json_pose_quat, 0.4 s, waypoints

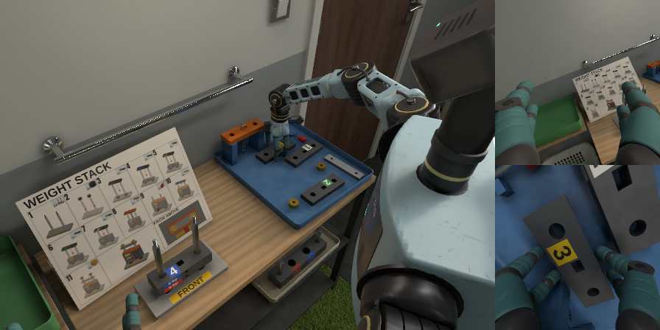R 428 -590 21, 0 0 -100, -58 81 0, 66, tips 19 -50 131, 19 31 131, -19 50 131, -19 -32 131. L 443 321 417, 77 -63 -7, -62 -72 -32, 112, tips 19 66 131, 19 -66 131, -19 -66 131, -19 66 131. Base. Camera 190 451 871, 24 -71 -66, -94 -34 3
{"right": {"position": [0.428, -0.590, 0.021], "rotation": [0.002, -0.307, 0.952, -0.001], "gripper": 0.066, "thumb": [0.019, -0.050, 0.131], "index": [0.019, 0.031, 0.131], "middle": [-0.019, 0.050, 0.131], "ring": [-0.019, -0.032, 0.131]}, "left": {"position": [0.443, 0.321, 0.417], "rotation": [0.122, 0.641, -0.354, 0.670], "gripper": 0.112, "thumb": [0.019, 0.066, 0.131], "index": [0.019, -0.066, 0.131], "middle": [-0.019, -0.066, 0.131], "ring": [-0.019, 0.066, 0.131]}, "base": [0.000, 0.000, 0.000]}

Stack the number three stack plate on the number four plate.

{"right": {"position": [0.427, -0.590, 0.021], "gripper": 0.055, "thumb": [0.019, -0.045, 0.131], "index": [0.019, 0.026, 0.131], "middle": [-0.019, 0.044, 0.131], "ring": [-0.019, -0.027, 0.131]}, "left": {"position": [0.444, 0.321, 0.417]}}
